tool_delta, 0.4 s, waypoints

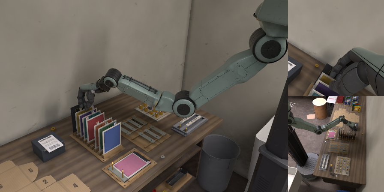R -279 693 1142, -23 97 3, -72 -19 67, 8, tips 20 43 148, 30 69 150, 8 70 150, -14 48 80. Base. Camera 899, 2 48 88, 100 -3 0

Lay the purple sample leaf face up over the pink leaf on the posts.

R493491543500500501501t500500500i500500500m500500500r500500501 B500500500
